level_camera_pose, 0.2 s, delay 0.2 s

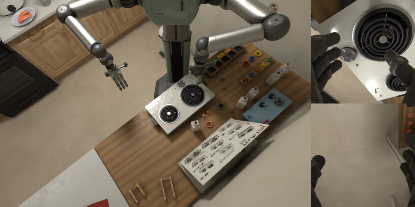R -384 1021 631, 0 100 0, 52 0 -86, 115, tips 0 -67 145, 23 66 147, 0 66 147, -23 66 147. L 126 1002 599, -3 100 1, 8 2 -100, 64, tips 0 41 145, 23 -40 147, 0 -40 147, -23 -40 147. Base. Camera 1204, -12 91 40, 99 13 0
R404755408500600500552500414115t500500500i500500500m500500500r500500500 L532750400497600501508502400064t500500500i500500500m500500500r500500500 B500500500

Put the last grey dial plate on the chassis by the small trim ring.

Ri500499500m500501500r500499500 L559753390498600502545502411063
